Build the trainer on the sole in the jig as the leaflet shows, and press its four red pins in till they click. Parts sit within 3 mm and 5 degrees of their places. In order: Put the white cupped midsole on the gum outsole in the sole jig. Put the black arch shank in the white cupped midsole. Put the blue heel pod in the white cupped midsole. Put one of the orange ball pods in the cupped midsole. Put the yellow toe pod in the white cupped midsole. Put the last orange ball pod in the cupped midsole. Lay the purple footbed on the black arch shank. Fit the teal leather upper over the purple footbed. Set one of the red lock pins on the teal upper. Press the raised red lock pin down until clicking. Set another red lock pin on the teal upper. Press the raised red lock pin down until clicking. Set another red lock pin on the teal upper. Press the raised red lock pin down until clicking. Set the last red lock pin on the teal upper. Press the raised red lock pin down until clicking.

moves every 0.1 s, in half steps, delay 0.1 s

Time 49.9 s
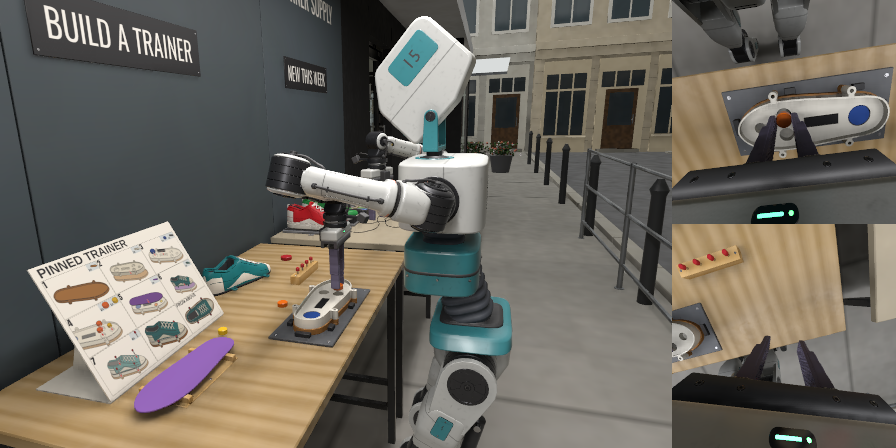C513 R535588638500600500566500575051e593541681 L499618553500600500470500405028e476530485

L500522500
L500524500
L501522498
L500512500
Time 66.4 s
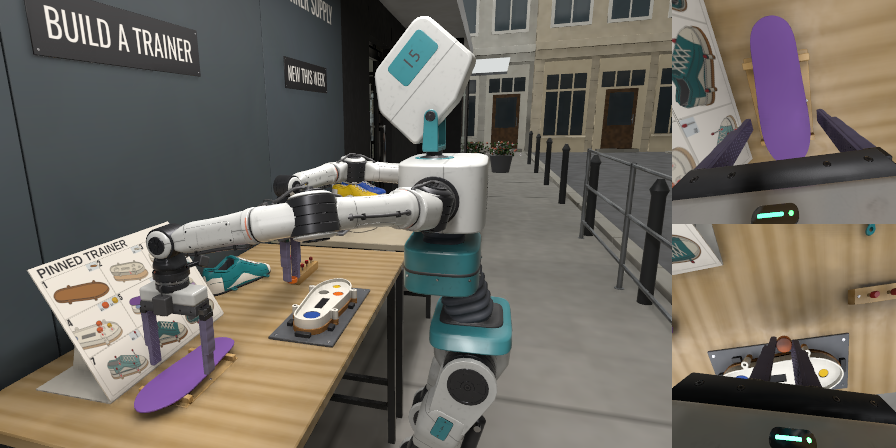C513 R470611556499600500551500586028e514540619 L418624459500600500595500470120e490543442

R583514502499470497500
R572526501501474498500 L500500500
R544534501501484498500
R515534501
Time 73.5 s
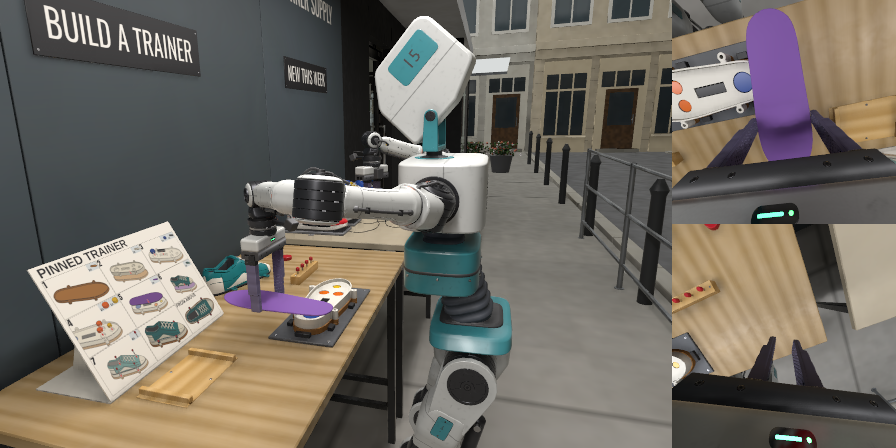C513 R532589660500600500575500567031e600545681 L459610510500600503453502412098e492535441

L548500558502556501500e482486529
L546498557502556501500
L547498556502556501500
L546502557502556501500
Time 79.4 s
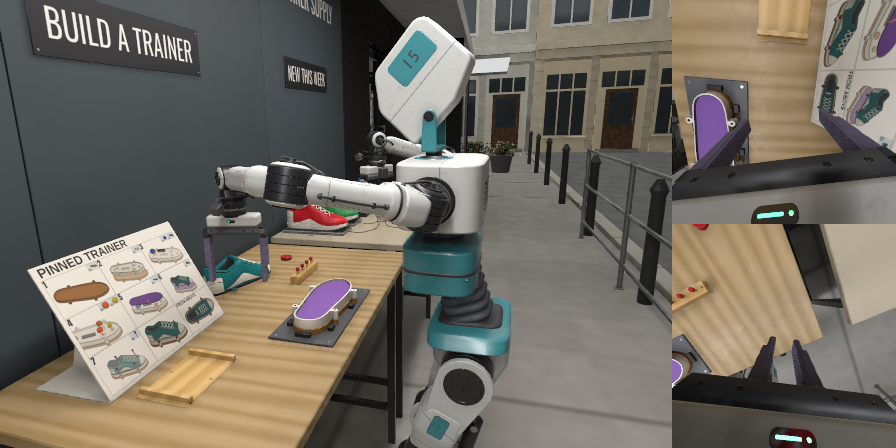C513 R540588664500600500580500560031e613545679 L434602531500600500401500512128e473532471

R502500501 B504500435
B505499430
R502500501 L502500501 B505499429
B505500432
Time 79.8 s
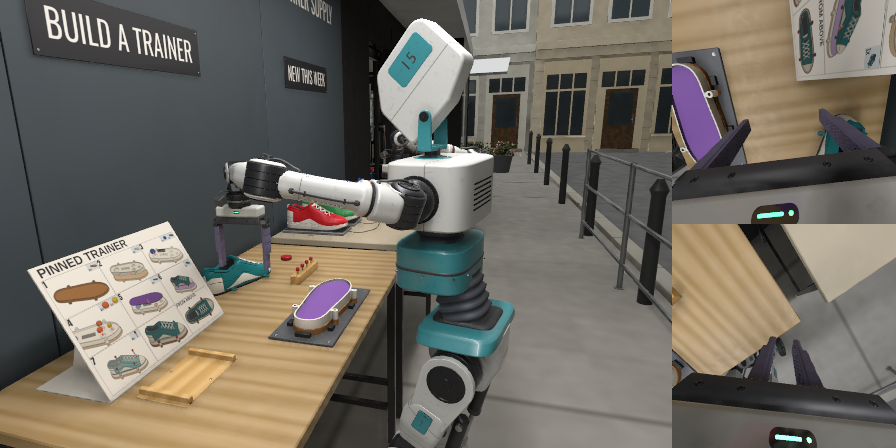C513 R565588671500600500590500543031e640545670 L433602563500600499405500532128e458532497

L500500500 B504500437
B503500445
B503500455
B502500467
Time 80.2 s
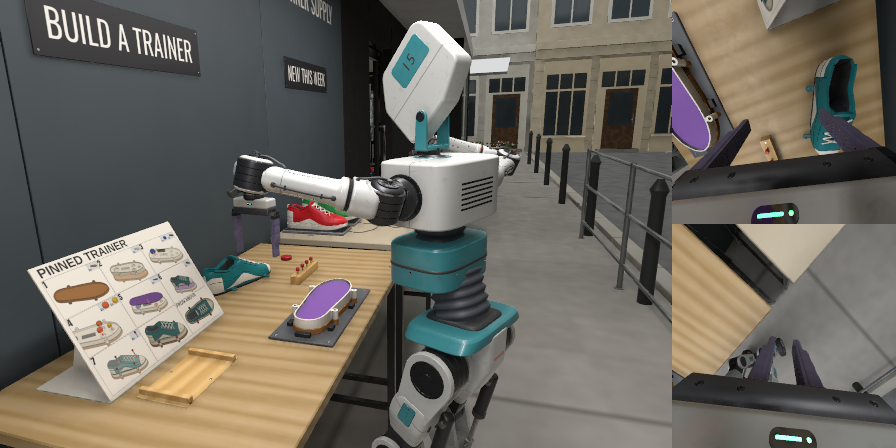C513 R587588673499600500597501525031e659545658 L438602591500600499413500549128e450532520

R498500499 L499500497 B501500481
R498500499 L497500496
R496500498 L497500496
hold
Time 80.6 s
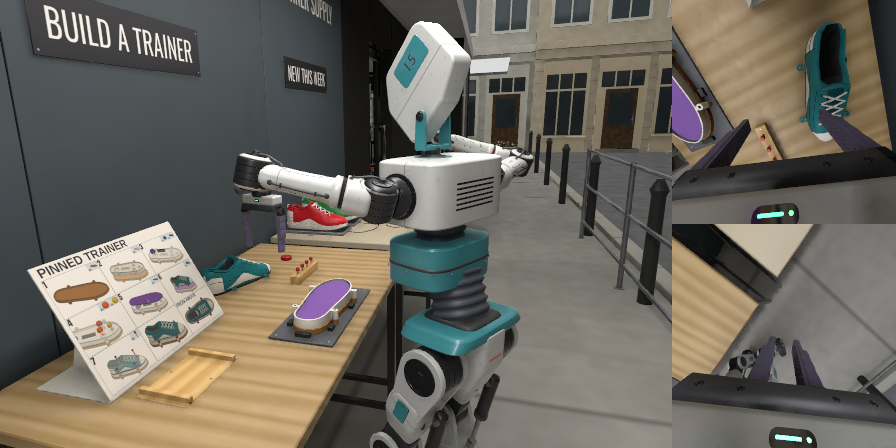C513 R593589672499600500598501520031e662545656 L440602598500600499415500553128e449532524

hold
hold
L484498501
L465496503
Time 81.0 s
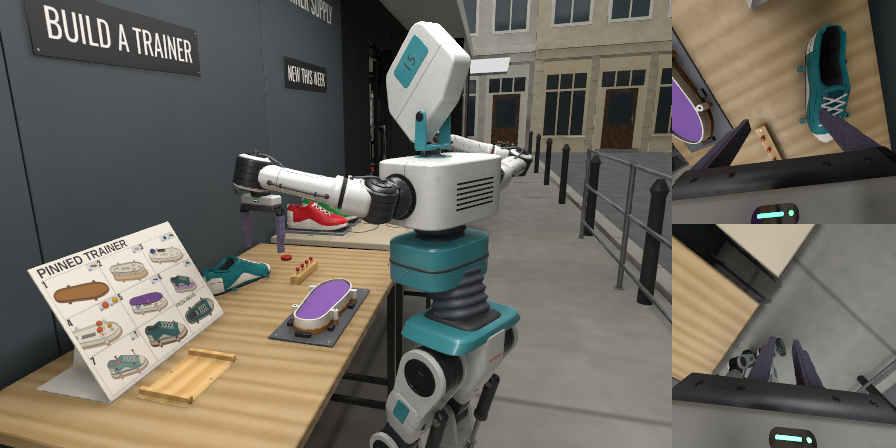C513 R593589672500600500598500521031e662545656 L439602598500600500415500553128e449532524

L446494507
L429492508
L421494509
L418496509
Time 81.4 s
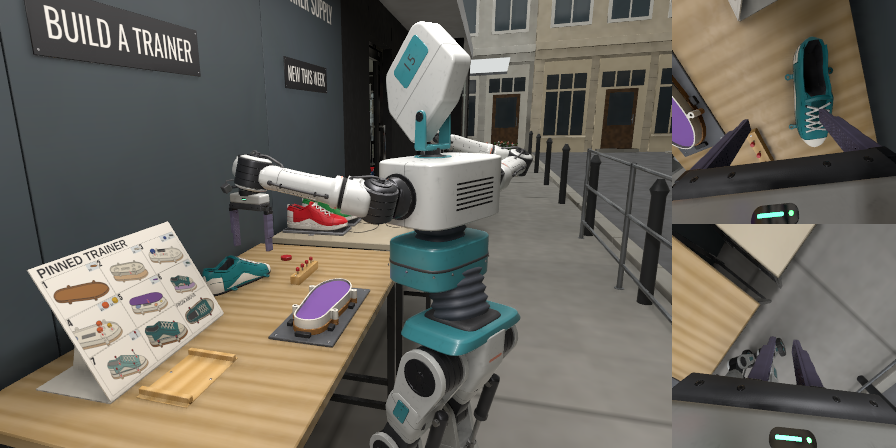C513 R593589672500600500598500521031e662545656 L426601599500600500415500553128e450533530

L424504510
L437514507
L462522506501502503500
L488526503
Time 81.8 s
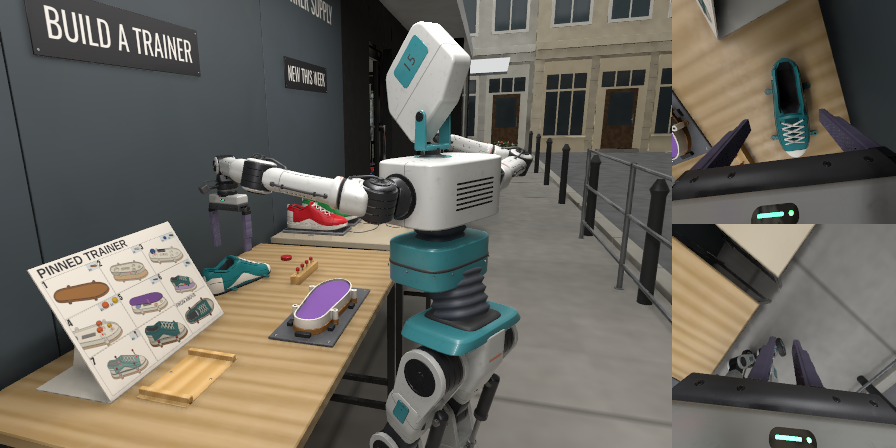C513 R593589672500600500598500521031e662545656 L411603601500600499415501553128e451537539

L497516501
hold
hold
hold
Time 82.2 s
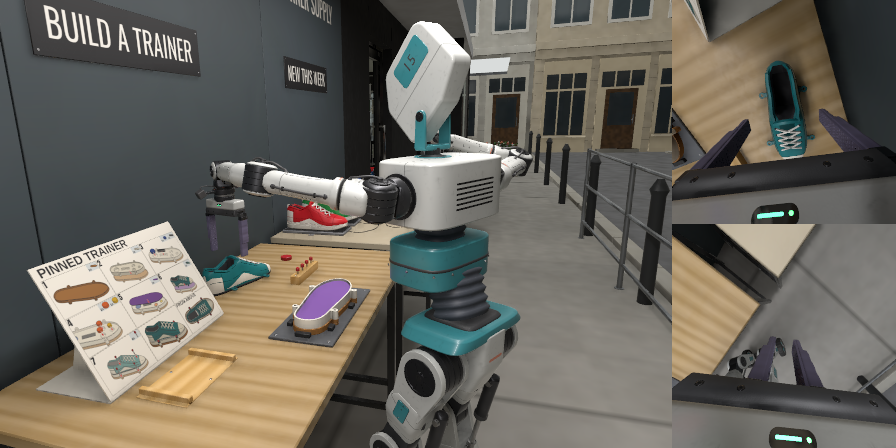C513 R593589672500600500598500521031e662545656 L410605601500600500416500554128e451538538

L496522498500498500500
L493544497500496500500
L493558497
L496560498
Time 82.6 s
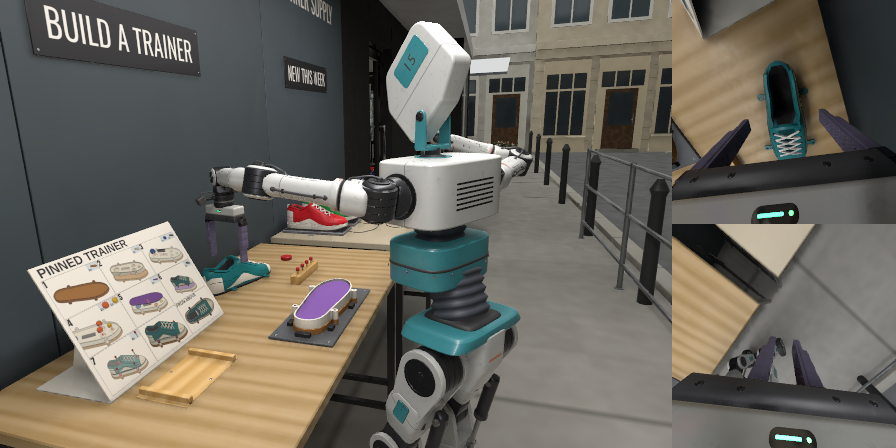C513 R593589672500600500598500521031e662545656 L409614601500600500415500552128e451542538

L500562500
L500560500
L500552500
L500542500
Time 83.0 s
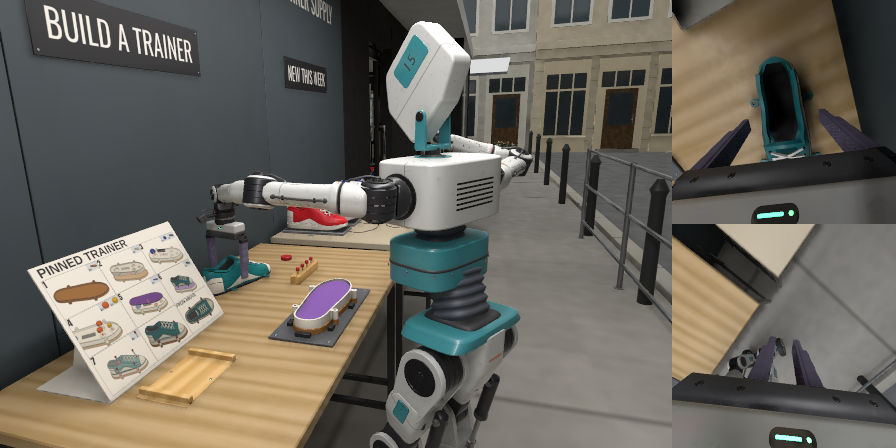C513 R593589672500600500598500521031e662545656 L409627601500600500415500552128e450548539

L502524501
hold
hold
L498498499501500498460
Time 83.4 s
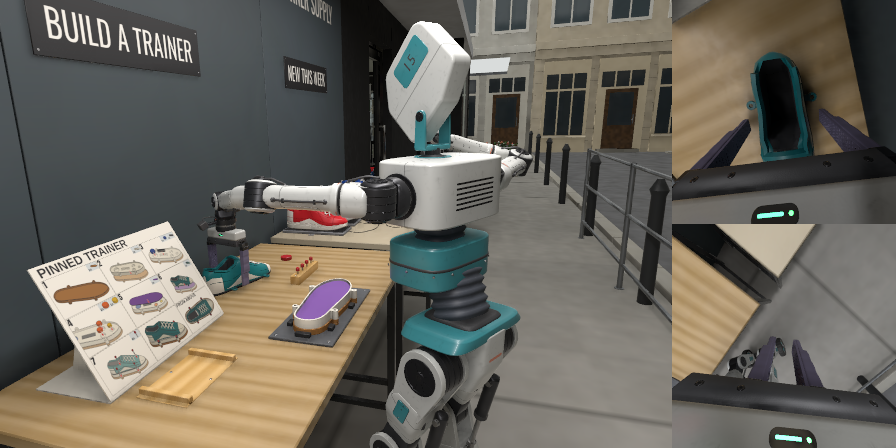C513 R593589672500600500598500521031e662545656 L409630601499600500415500553128e450549539

L498500499501500498460
L500500500500500500460
hold
L500500500500500500460
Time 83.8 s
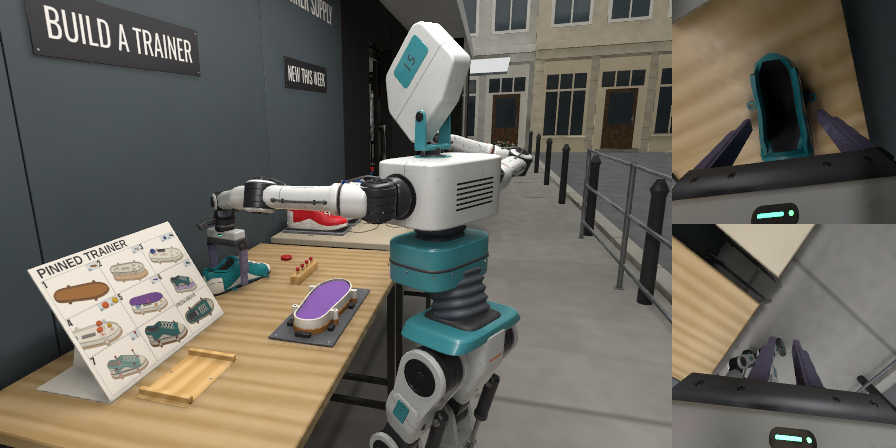C513 R593589672500600500598500521031e662545656 L409630601500600500415500553100e450549539

L500500500500500500460
L500500500500500500460
L500500500500500500460
L500500500500500500460
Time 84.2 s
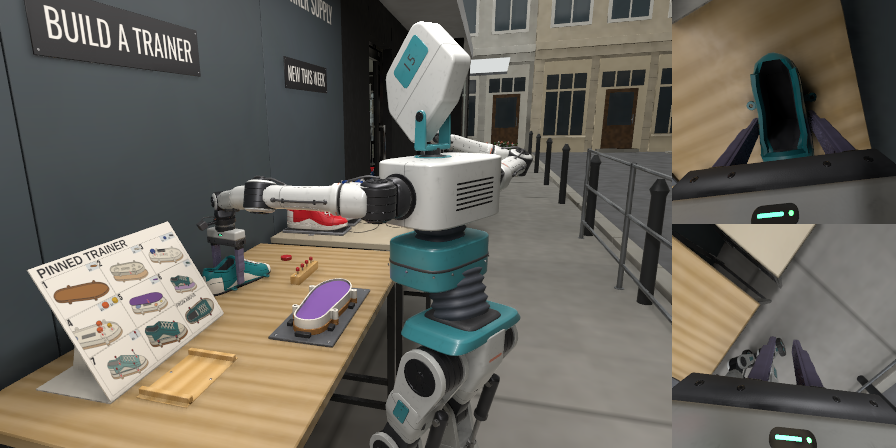C513 R593589672500600500598500521031e662545656 L409630601500600500415500553085e450549539

L500500500500500500490
L500500500500500500490
L500500500500500500490
L500500500500500500490
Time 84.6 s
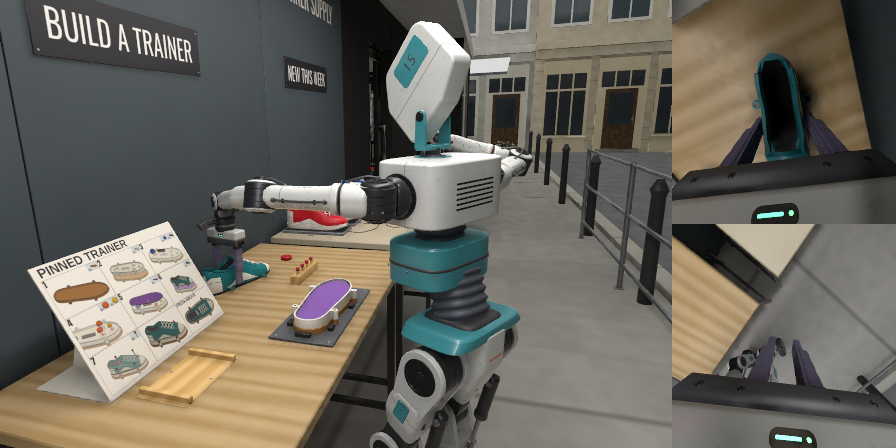C513 R593589672500600500598500521031e662545656 L409630601500600500415500553075e450549539

L500500500500500500490
hold
L500500500500500500490
L500500500500500500490
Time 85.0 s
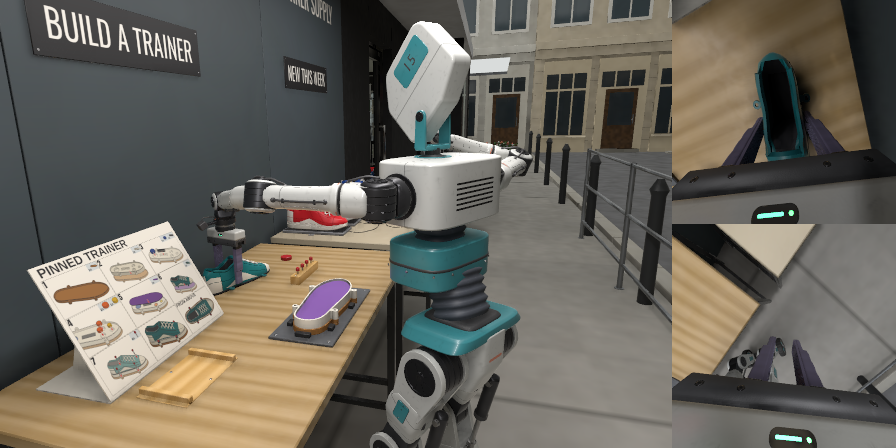C513 R593589672500600500598500521031e662545656 L409630601500600500415500553070e450549539

L500500500500500500490
L500500500500500500490
L500500500500500500490
L500500500500500500490
